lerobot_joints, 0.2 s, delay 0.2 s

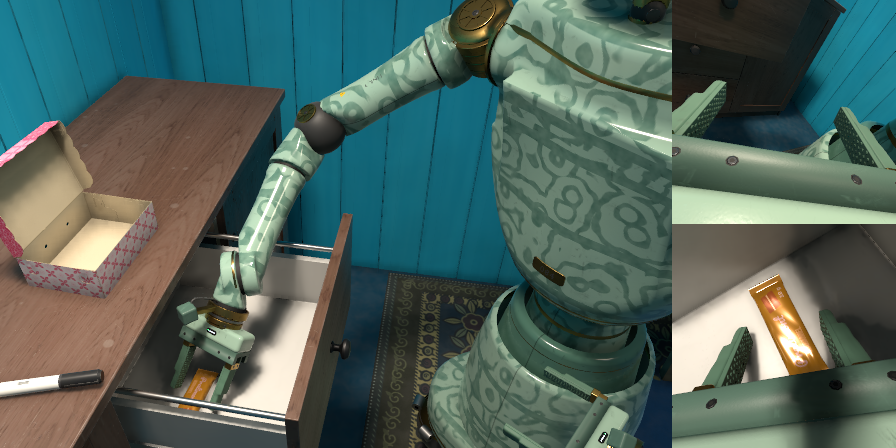R joints 65 36 -84 63 57 -21 -157, 674 -246 24, 62 27 -74, 43 -90 4, 69. L joints -12 32 -24 96 144 -64 83, 260 94 60, 19 -98 -7, -96 -20 21, 110. Torso joints 198. Camera 797 333 809, -45 -64 -62, -82 57 0
{"right_j1.pos": 65.1, "right_j2.pos": 36.1, "right_j3.pos": -84.1, "right_j4.pos": 62.5, "right_j5.pos": 57.0, "right_j6.pos": -20.8, "right_j7.pos": -156.7, "right_grip.pos": 63, "left_j1.pos": -12.3, "left_j2.pos": 32.4, "left_j3.pos": -24.0, "left_j4.pos": 96.3, "left_j5.pos": 143.8, "left_j6.pos": -64.4, "left_j7.pos": 83.2, "left_grip.pos": 100, "t1.pos": 197.7}

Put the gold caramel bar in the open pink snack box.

{"right_j1.pos": 65.4, "right_j2.pos": 35.3, "right_j3.pos": -85.0, "right_j4.pos": 60.8, "right_j5.pos": 58.1, "right_j6.pos": -19.8, "right_j7.pos": -158.0, "right_grip.pos": 63, "left_j1.pos": -12.2, "left_j2.pos": 32.4, "left_j3.pos": -24.0, "left_j4.pos": 96.2, "left_j5.pos": 143.9, "left_j6.pos": -64.5, "left_j7.pos": 83.2, "left_grip.pos": 100, "t1.pos": 197.8}
